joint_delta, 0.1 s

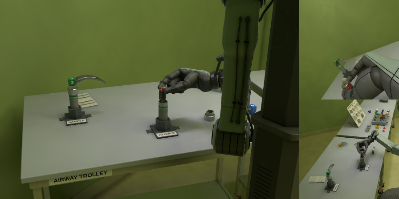R joints 54 -11 116 80 -98 4, 417 -42 166, 18 95 -26, 98 -18 0, 8, tips 19 38 148, 21 76 149, 8 54 76, -14 52 67. Torso joints 685. Base. Camera -537 802 697, 71 -57 -41, -63 -77 -1

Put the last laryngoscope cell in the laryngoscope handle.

R501501497499496501492t502519494i503481493m500500500r500500500 B500500500
